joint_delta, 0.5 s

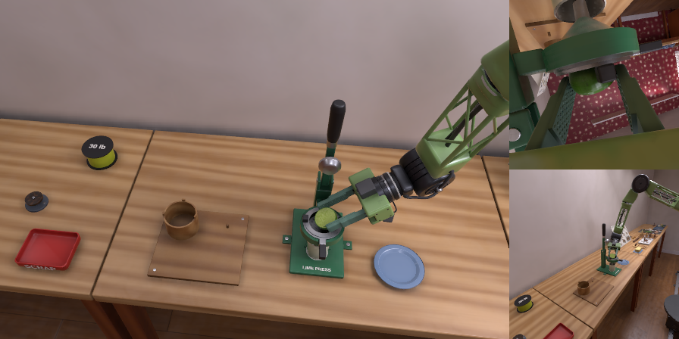R joints 9 60 105 86 65 -163, 882 98 149, 19 89 -42, -98 21 0, 48. Torso joints 816. Base. Camera 439 476 953, 60 -28 -75, -43 -90 -1

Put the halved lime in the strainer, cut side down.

R500489504497501508494 B500500500
